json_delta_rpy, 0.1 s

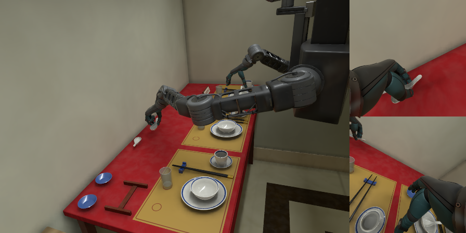R 470 -223 937, 0 0 -100, 100 0 0, 96, tips 15 -12 123, 21 106 124, 4 106 125, -13 107 122. L 745 239 829, 3 -8 -100, -93 -37 0, 14, tips 16 -33 124, 23 -60 125, 6 -64 125, -10 -42 57. Base. Camera -118 1066 1435, 59 -68 -44, -79 -61 -11

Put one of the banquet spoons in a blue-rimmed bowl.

{"left": {"position": {"x": -3.6, "y": 2.0, "z": 1.1}, "grip": 0.00}}
